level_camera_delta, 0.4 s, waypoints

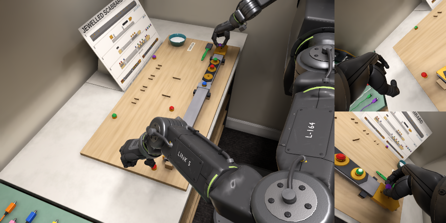R 218 652 1052, -1 100 1, -93 -1 36, 11, tips 12 26 104, 20 48 105, 5 51 105, -9 35 47, -18 35 43. L -96 615 410, 0 100 0, 93 0 -36, 22, tips 14 -15 90, 13 -64 91, 5 -36 62, -8 -34 55, -17 -33 50. Base. Camera 744, -2 71 70, 100 3 0

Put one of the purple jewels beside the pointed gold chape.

R505506505500500500489t502510497i500495499m499494498r500500500l501499501 L499500500t500500500i500500501m500500500l500500499 B500500500
